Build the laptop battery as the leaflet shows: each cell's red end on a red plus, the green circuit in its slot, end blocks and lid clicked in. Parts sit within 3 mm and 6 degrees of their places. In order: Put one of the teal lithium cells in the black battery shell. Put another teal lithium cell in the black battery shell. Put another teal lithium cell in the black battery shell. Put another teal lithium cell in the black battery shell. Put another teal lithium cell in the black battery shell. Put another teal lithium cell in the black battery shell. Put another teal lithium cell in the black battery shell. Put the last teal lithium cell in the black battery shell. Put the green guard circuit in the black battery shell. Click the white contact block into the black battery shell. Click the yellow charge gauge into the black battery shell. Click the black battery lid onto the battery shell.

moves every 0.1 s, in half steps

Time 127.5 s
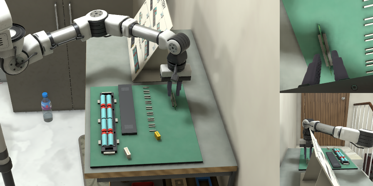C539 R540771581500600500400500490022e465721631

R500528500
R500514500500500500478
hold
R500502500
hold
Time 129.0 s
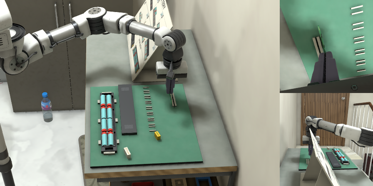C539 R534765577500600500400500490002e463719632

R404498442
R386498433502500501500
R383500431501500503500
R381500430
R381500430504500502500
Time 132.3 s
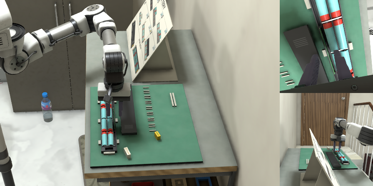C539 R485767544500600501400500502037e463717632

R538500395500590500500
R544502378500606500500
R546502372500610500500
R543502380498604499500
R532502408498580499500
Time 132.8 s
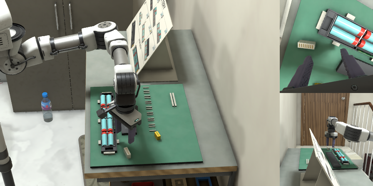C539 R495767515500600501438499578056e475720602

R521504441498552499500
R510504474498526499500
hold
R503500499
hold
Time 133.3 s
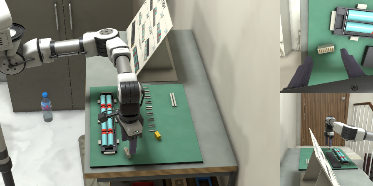C539 R498767507500600500459500591056e477721595

R500500500500500500500
hold
R500502500
R500512500500502500500
R497524501500504500500
R497530501500504500500
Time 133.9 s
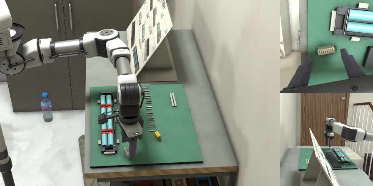C539 R498769507500600500460500592056e477722595

R497528501
R500520500
R500512500500500500471
hold
hold
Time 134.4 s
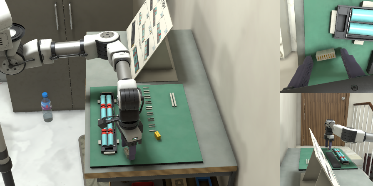C539 R498774507500600500461500592056e477724595

R500500500
hold
hold
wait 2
R500498500
R500490500
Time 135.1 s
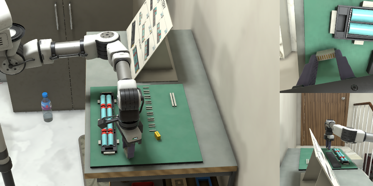C539 R498774507500600500461500592035e477724595

R500480500
R500464500e499490497
R498454504500498500500
R494464519499492502500
R488482542497482501500
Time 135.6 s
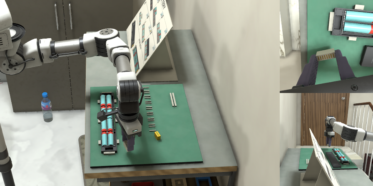C539 R497766508500600500459500591035e477721596

R479494571494468503500
R470498595491456504500
R466498611492448507500
R464500615492446507500
R464500615491446509500
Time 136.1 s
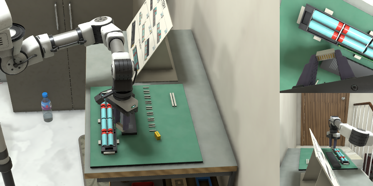C539 R490765532498600492428504569035e469723624

R464500615492446510500
R464500615493448512500e421526614
R464500615493448512500
R466500616493446512500
R466500616493446512500
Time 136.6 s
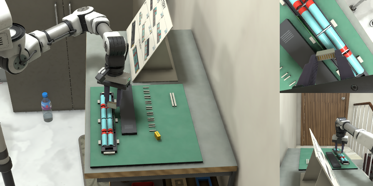C539 R481765562495598483404500528035e447728652

R466500611495450513500
R468502603495454513500
R475508578496464511500
R484514550498476508500
R493516526
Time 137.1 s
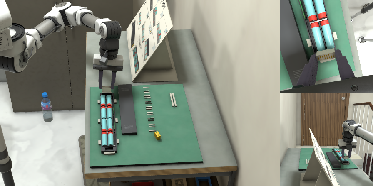C539 R474766584493597477401491493035e424733667

R497512510
R500506500500500500500
hold
hold
hold
R502508501
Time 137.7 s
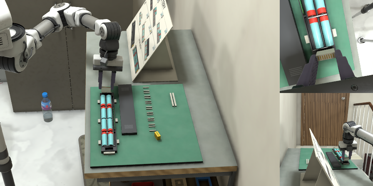C539 R474768586493597477401490491035e423734668

R504516502
R504518502
R502512501
R501506503
R503504504503500499500
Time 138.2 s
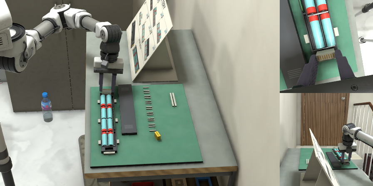C539 R475771586493597477401491492035e422735668

R504504502514500496500
R501506498524500493500
R499506497531500490500
R499508497531500490500
R498508499520500493500
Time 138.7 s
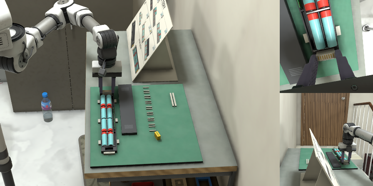C539 R475773586499600496400499490035e428727665

R498506499508500498500
hold
R500502500
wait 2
R500508500
R500514500
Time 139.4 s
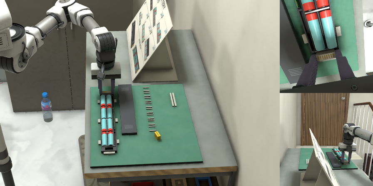C539 R475773586501600500400501490035e430725664

R500518500
R500520500
hold
hold
R500512500
R500504500
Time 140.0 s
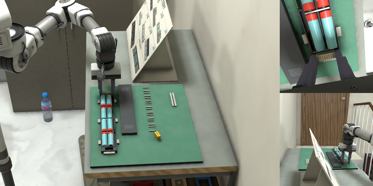C539 R475774586500600500400500490035e430725664

R500498500
R500494500
hold
hold
hold
R500500500
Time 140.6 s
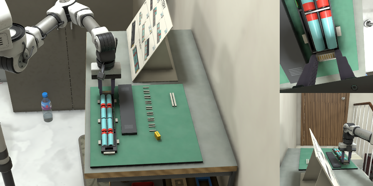C539 R475773586500600500400500490035e430725664

R500504500499500502511
hold
R500502500500500500500
hold
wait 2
R500498500
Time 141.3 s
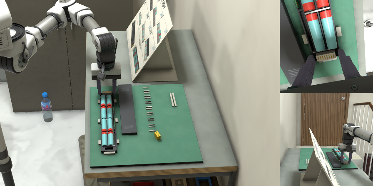C539 R475774586500600500400500490046e430725664

R500490500
R500480500
R501468498e504492497
R506464494500504500500
R519474478500514500500
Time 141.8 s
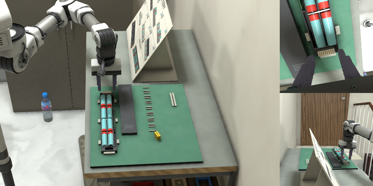C539 R475768585500600500400500491046e431723663

R538490457500528500500
R558498432500542500500
R573502414500552500500
R579502407500558500500
R580500405500560500500
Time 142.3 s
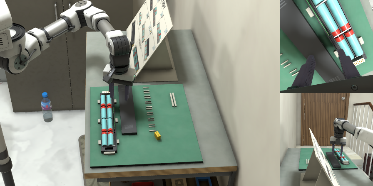C539 R490767568499600500404499529046e451722648

R580500405498560499500
R581500403498560499500
R581502403498560499500
R582502406501560498500
R578502408501558498500
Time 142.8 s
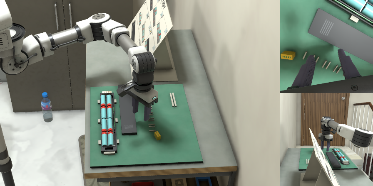C539 R510767543499600500432499574046e469722623

R573500414499554497500
R556502435499540497500
R539504458499526497500
R520504481498514499500
hold
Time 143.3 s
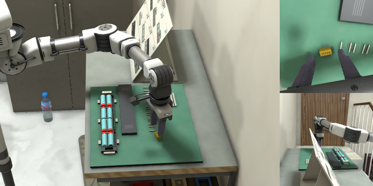C539 R523767528499600500459500591046e475722604

hold
R500500500
hold
hold
R499512497
R499524497500498500500
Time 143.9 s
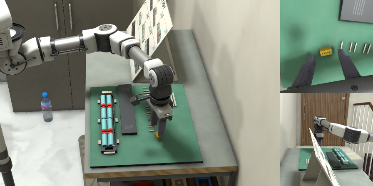C539 R523768528500600499459500591046e475722605

R498530499
R498528499
R500520500
R500510500501500498471
R500504500
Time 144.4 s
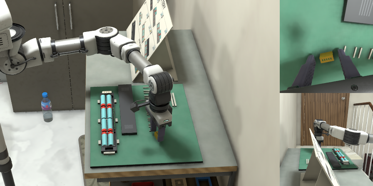C539 R522774527500600500458500591046e475725605

hold
hold
hold
hold
hold
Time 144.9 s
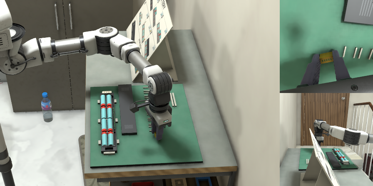C539 R522774527500600500458500591025e475725605

hold
R500498500500500500492
R500490500
R500480500
R500464500e500490496
R496454498502496501500
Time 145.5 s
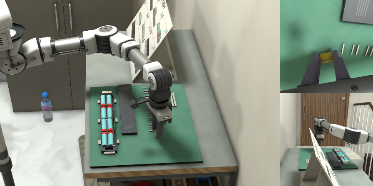C539 R522769527500600500458500591025e475724605

R482464492503484504500
R461482483507466504500
R434494470511442504500e498464483
R410498460516422504500e499450470
R395498454520410504500
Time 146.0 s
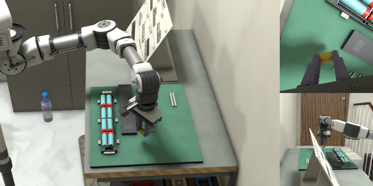C539 R507765521495600508422491562025e475716601

R393498450521406503500
R396500452523408499500
R403502456523416499500
R424508467519436499500
R451516477513458498500
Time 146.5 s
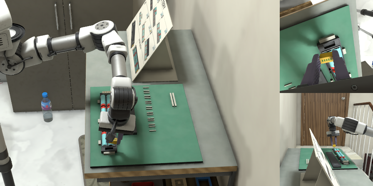C539 R483766510486597520401486495025e475710589

R476516489505478498500
R493512496
R500506500
hold
hold
R498508499
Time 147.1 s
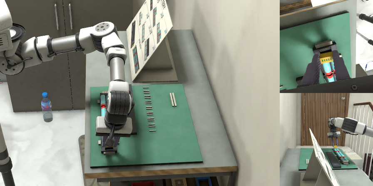C539 R482768510485597521401487489025e475710587

R496514498
R496516498
R498512499
R503508499
R505504498499500497500
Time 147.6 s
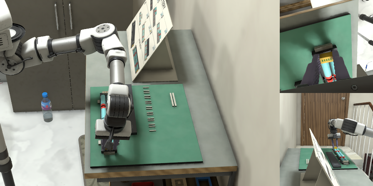C539 R481771509485597521401487489025e476712587

R503504499489500491500
R499504502477500483500
R498506504470500479500
R496506503472500480500
R497508501482500488500
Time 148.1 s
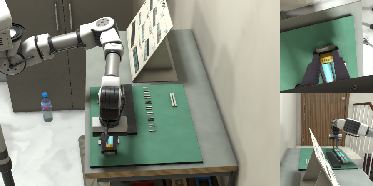C539 R481772510497600506401497490025e474711598

R500506500
hold
R500502500
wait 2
R500508500
R500514500
R500518500
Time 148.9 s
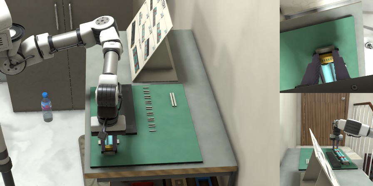C539 R481773510500600500400500490025e474712600

R500520500
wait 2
R500512500
R500504500
R500498500
R498494499
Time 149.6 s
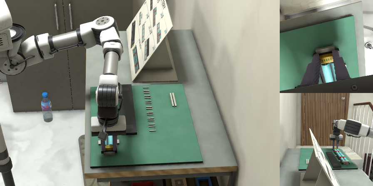C539 R481773510500600500400500490025e474712601

hold
hold
R501496498
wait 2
R500500500
R500504500500500500511
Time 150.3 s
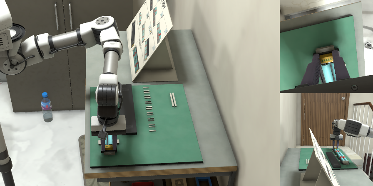C539 R481773510500600500400500490025e474712601

hold
hold
hold
hold
hold
R500498500
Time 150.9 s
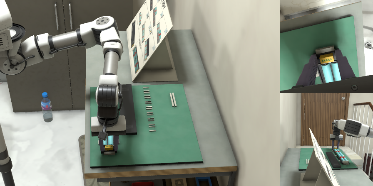C539 R481773510500600500400500490036e474712601

R500490500
R500478500500500500527
R502458501
R501442507
R505438528
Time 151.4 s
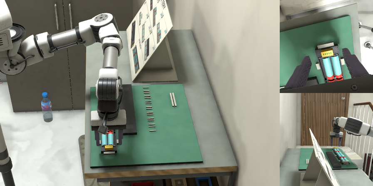C539 R481766510500600500400500490063e473708601

R512444552
R521466582
R523484602
R525498612
R526500615
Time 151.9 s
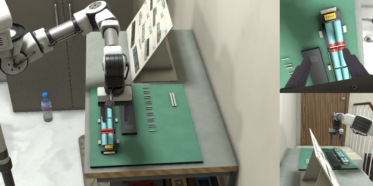C539 R486758531500600500400500490063e466706620

R526500615
R527500613
R526500610
R523500604
R518500579
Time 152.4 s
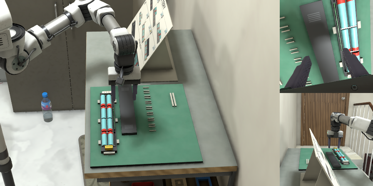C539 R493758557500600500400500490063e454709642

R511500550
R505500523
hold
hold
hold
